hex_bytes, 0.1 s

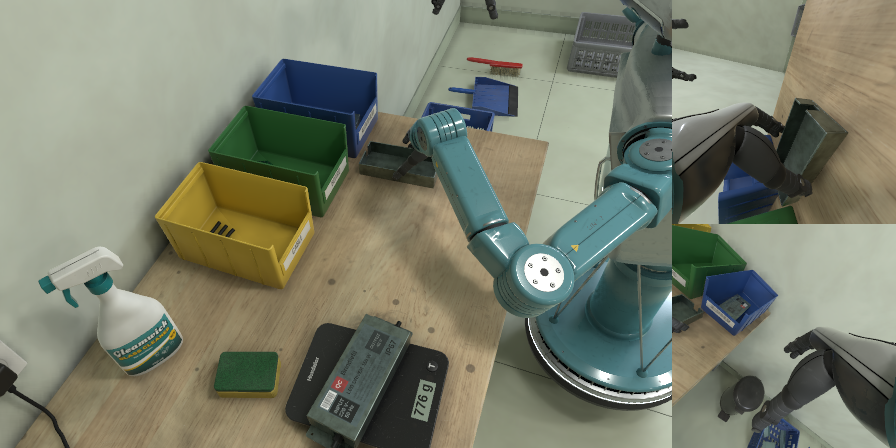R 207 577 1051, 0 100 0, -92 0 39, 96, tips 15 -12 123, 21 106 124, 4 106 125. L 63 762 822, -51 84 19, -35 0 -94, 84, tips 15 2 125, 21 -95 127, 4 -99 125. Camera 1697, -8 76 65, 99 10 0

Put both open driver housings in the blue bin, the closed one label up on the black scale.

80080080080080080000080080080080080080080080080081E8028268008008002AD8007EF7FF7FC7E47F9800815800
